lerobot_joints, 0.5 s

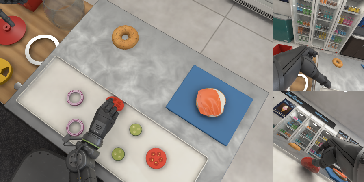R joints -21 48 -24 123 -71 -43 111, 445 -251 946, 81 4 -59, 59 -10 80, 12, tips 13 22 105, 13 57 105, 5 36 62, -8 34 55, -17 33 50. L joints 55 49 -51 117 52 -57 95, 553 92 1118, 13 -77 -63, -96 -24 10, 81, tips 13 10 103, 18 -89 104, 3 -89 105, -11 -90 102, -24 -88 86. Torso joints 787. Base. Camera 254 -452 1765, 31 16 -94, 42 -91 -1
{"right_j1.pos": -20.7, "right_j2.pos": 48.4, "right_j3.pos": -23.8, "right_j4.pos": 123.5, "right_j5.pos": -71.0, "right_j6.pos": -43.0, "right_j7.pos": 110.8, "right_grip.pos": 15, "right_thumb_x.pos": 12.9, "right_thumb_y.pos": 22.2, "right_thumb_z.pos": 104.7, "right_index_x.pos": 12.7, "right_index_y.pos": 57.0, "right_index_z.pos": 105.3, "right_middle_x.pos": 5.4, "right_middle_y.pos": 36.3, "right_middle_z.pos": 62.1, "right_ring_x.pos": -8.0, "right_ring_y.pos": 34.1, "right_ring_z.pos": 55.5, "right_little_x.pos": -17.5, "right_little_y.pos": 32.6, "right_little_z.pos": 50.0, "left_j1.pos": 55.0, "left_j2.pos": 49.5, "left_j3.pos": -51.2, "left_j4.pos": 116.6, "left_j5.pos": 52.2, "left_j6.pos": -57.2, "left_j7.pos": 94.6, "left_grip.pos": 100, "left_thumb_x.pos": 12.6, "left_thumb_y.pos": 10.3, "left_thumb_z.pos": 103.3, "left_index_x.pos": 17.8, "left_index_y.pos": -89.0, "left_index_z.pos": 104.3, "left_middle_x.pos": 3.3, "left_middle_y.pos": -89.5, "left_middle_z.pos": 105.3, "left_ring_x.pos": -10.6, "left_ring_y.pos": -90.1, "left_ring_z.pos": 102.1, "left_little_x.pos": -23.6, "left_little_y.pos": -87.9, "left_little_z.pos": 85.8, "t1.pos": 786.8, "forward.pos": 0.0, "left.pos": 0.0, "turn_left.pos": 0.0}

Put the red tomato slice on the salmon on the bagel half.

{"right_j1.pos": -17.3, "right_j2.pos": 46.0, "right_j3.pos": -24.3, "right_j4.pos": 118.4, "right_j5.pos": -74.7, "right_j6.pos": -40.6, "right_j7.pos": 114.0, "right_grip.pos": 6, "right_thumb_x.pos": 13.2, "right_thumb_y.pos": 26.9, "right_thumb_z.pos": 103.9, "right_index_x.pos": 12.7, "right_index_y.pos": 51.6, "right_index_z.pos": 105.1, "right_middle_x.pos": 5.4, "right_middle_y.pos": 36.0, "right_middle_z.pos": 61.7, "right_ring_x.pos": -8.7, "right_ring_y.pos": 34.0, "right_ring_z.pos": 54.3, "right_little_x.pos": -17.1, "right_little_y.pos": 32.8, "right_little_z.pos": 49.9, "left_j1.pos": 55.0, "left_j2.pos": 49.5, "left_j3.pos": -51.2, "left_j4.pos": 116.7, "left_j5.pos": 52.1, "left_j6.pos": -57.2, "left_j7.pos": 94.6, "left_grip.pos": 100, "left_thumb_x.pos": 12.6, "left_thumb_y.pos": 10.3, "left_thumb_z.pos": 103.3, "left_index_x.pos": 17.8, "left_index_y.pos": -89.0, "left_index_z.pos": 104.3, "left_middle_x.pos": 3.3, "left_middle_y.pos": -89.5, "left_middle_z.pos": 105.3, "left_ring_x.pos": -10.6, "left_ring_y.pos": -90.1, "left_ring_z.pos": 102.1, "left_little_x.pos": -23.6, "left_little_y.pos": -87.9, "left_little_z.pos": 85.8, "t1.pos": 786.8, "forward.pos": -0.1, "left.pos": -0.1, "turn_left.pos": 0.0}
